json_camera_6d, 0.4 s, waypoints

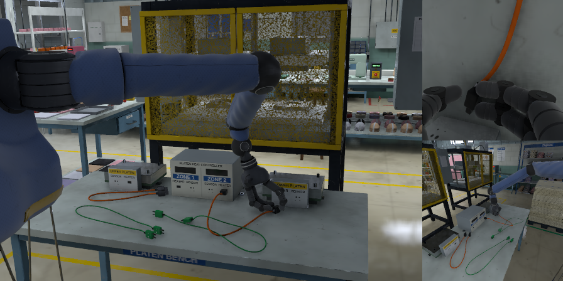R 217 260 1757, 39 91 13, -80 27 53, 21, tips 0 -56 173, 15 -12 158, -15 -12 158. Base. Camera 700, -3 -97 -24
{"arm": {"position": [0.217, 0.260, 1.757], "rotation": [-0.451, 0.315, -0.835, -0.801, 0.270, 0.534], "gripper": 0.021, "thumb": [0.000, -0.056, 0.173], "index": [0.015, -0.012, 0.158], "middle": [-0.015, -0.012, 0.158]}, "base": [0.000, 0.000, 0.000]}

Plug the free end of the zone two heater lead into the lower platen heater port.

{"arm": {"position": [0.218, 0.260, 1.760], "rotation": [-0.502, 0.319, -0.804, -0.764, 0.272, 0.585], "gripper": 0.021, "thumb": [0.000, -0.056, 0.173], "index": [0.015, -0.012, 0.158], "middle": [-0.015, -0.012, 0.157]}, "base": [0.000, 0.000, 0.000]}
